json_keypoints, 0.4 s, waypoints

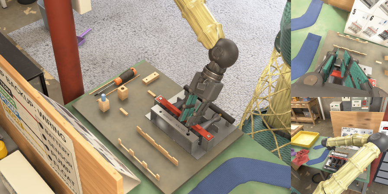R 715 -249 171, 50 -13 -86, -26 -97 0, 19. Camera 1481 71 1108, -59 -37 -72, -54 84 1
{"arm": {"points": [654.7, -233.2, 273.8, 719.6, -230.5, 171.1, 709.7, -267.7, 171.1]}}

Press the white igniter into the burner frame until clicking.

{"arm": {"points": [654.9, -233.4, 256.0, 717.1, -239.5, 153.1, 712.0, -259.0, 153.1]}}
